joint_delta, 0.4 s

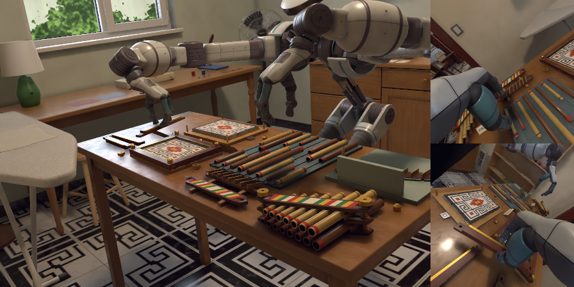R joints 131 19 -86 50 125 -89 -81, 906 -42 884, 1 0 -100, -40 92 0, 20, tips 21 38 153, 30 78 154, 6 78 154. L joints 149 71 -97 93 83 -67 24, 817 507 977, 0 0 -100, -100 -1 0, 58, tips 22 -19 153, 30 -97 155, 6 -97 155. Torso joints 236. Base. Camera 1543 1336 1265, -50 -81 -31, -82 56 -10

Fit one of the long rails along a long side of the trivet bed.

R502426497493499330280485t501513497i500492498m500495498 L501500500500500500500499t500500500i500500500m500500500 B500500500
